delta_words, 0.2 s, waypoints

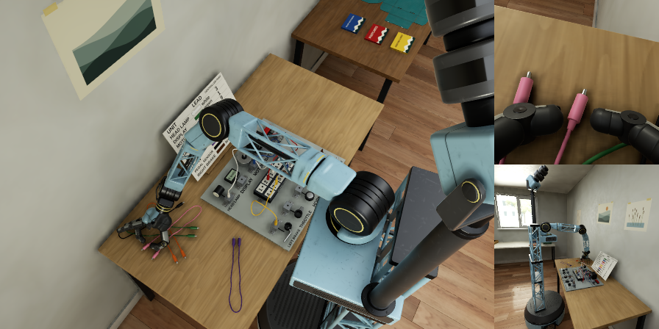R -411 1641 618, -41 71 -57, -88 -13 46, 23, tips 0 -24 158, 30 124 157, 0 22 160, -30 124 157. Base. Camera 1657, 0 85 53, 100 0 0

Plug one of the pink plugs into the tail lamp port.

R left 2 down 5 near 1 open 1t500500500i500500500m500500500r500500500 B500500500
